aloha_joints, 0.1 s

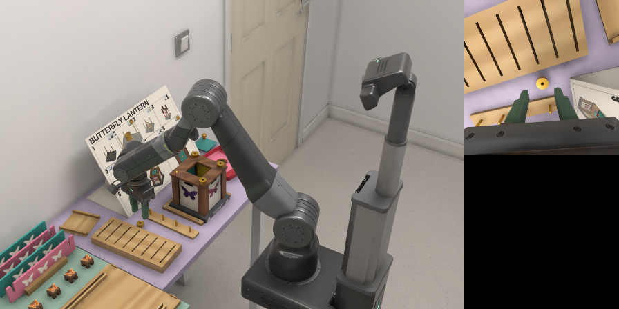R joints -16 44 84 0 51 -64, 573 81 62, 0 0 -100, 98 -18 0, 40. Torso joints 489. Base. Camera -444 1200 1378, 42 -69 -59, -85 -52 1
[-0.282, 0.775, 1.473, -0.002, 0.896, -1.111, 0.37, 0.489, 0.000, 0.000, 0.000]

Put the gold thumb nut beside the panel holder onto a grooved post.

[-0.287, 0.820, 1.483, 0.000, 0.834, -1.265, 0.37, 0.489, 0.000, 0.000, 0.000]
